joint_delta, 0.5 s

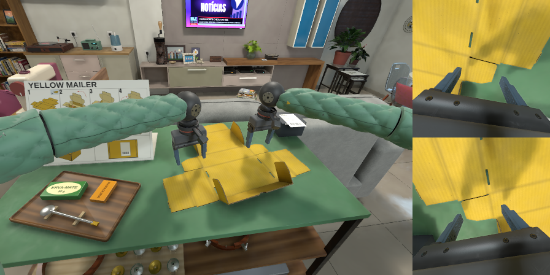R joints 106 19 -99 77 -72 88 -145, 887 25 38, -2 5 -100, -36 93 6, 87. L joints 127 48 -123 101 113 -79 65, 782 296 39, 2 -5 -100, -36 93 -5, 87. Torso joints 448. Camera 248 258 498, 82 -2 -57, -1 -100 3

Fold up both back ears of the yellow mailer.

R492506489514495483509500 L481496500504488517503500
